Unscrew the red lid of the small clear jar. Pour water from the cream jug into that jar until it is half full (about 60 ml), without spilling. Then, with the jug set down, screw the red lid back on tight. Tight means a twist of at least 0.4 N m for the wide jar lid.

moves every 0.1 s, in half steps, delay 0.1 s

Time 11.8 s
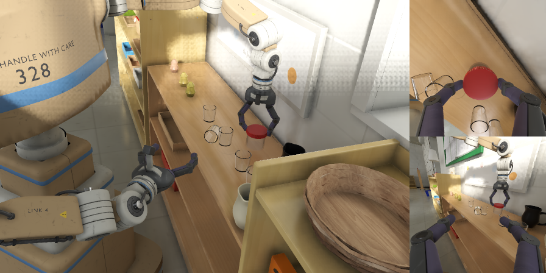C533 R490635434535506594594500465084t500449646i500550647e415608347 L551654498500600500593500463058t500542646i500468646e513558528

hold
L497490498500502500500t500472494i500539486
L495484497500506500500
L490476494500514500500
L486470489500524500500
L478464482500538500500
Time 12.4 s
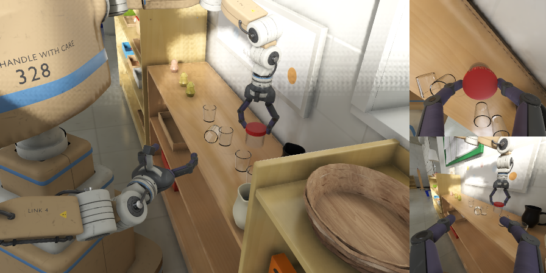C533 R490635434535506594594500465084t500449646i500550646e415608347 L550651497500600500590500456058t500542646i500468646e512557528

L472464476500548500500e499470494
L467464473500554500500e499468494
L467464470500558500500e498472492
L468466471500558500500e498478487
L467470473499558502500e497476489
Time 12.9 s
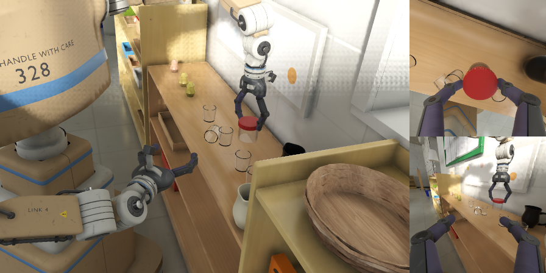C533 R490635434535506594594500465084t500449646i500550646e415608347 L542642490500600500558500419058t500542646i500468646e511549528

L465470469499560502500t500473494i500538486e498474485
L463474468500558500500e499480483
L463476465500558500500
L462480467500560500500
L462482467500560500500
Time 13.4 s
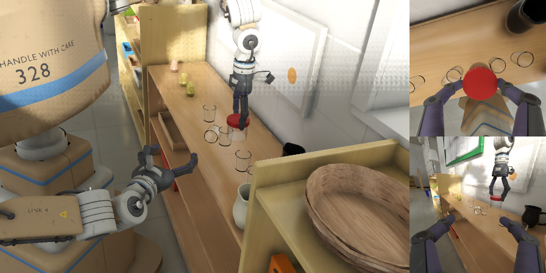C533 R490635434535506594594500465084t500449646i500550647e415608347 L533635482500600500505500400058t500542646i500468646e511542526

L462484467500558500500
L461484464499558502500
L461486464499558502500
L460486466500560500500
L460488466500560500500
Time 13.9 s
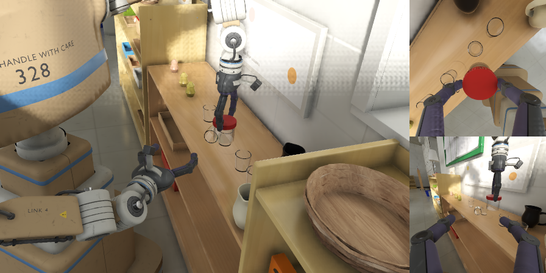C533 R490635434535506594594500465084t500449646i500550646e415608347 L524632474500600500456500410058t500542646i500468646e510538520

L460488466500558500500
L460490466500558500500e494480464
L461490464500560500500e494482461
L458488465499560502500
L458488465499558502500
